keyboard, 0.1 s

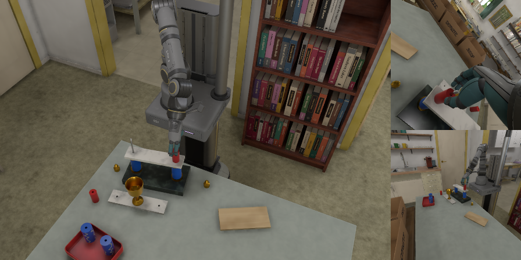R -66 959 811, -2 100 0, -22 -1 -97, 27, tips 12 18 105, 18 57 105, 3 59 106. Base. Camera 1954, 0 73 69, 100 0 0

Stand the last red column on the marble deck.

> a4 r10 e1 z14 middle 0 -1 0
